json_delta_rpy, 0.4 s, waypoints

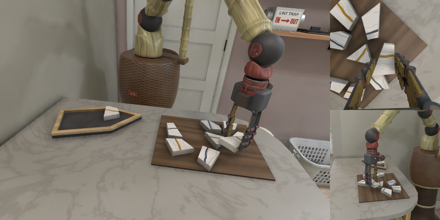R 486 565 82, 0 0 -100, 51 86 0, 49. Base. Camera 1043 516 432, -82 -30 -48, -39 92 9

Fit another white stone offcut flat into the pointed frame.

{"arm": {"position": {"x": 18.6, "y": -150.5, "z": 18.0}, "rotation": {"roll": 0.2, "pitch": 0.2, "yaw": 17.8}, "grip": 0.33}, "base": {"forward": 0.2, "left": 0.1, "turn_left": 0.0}}
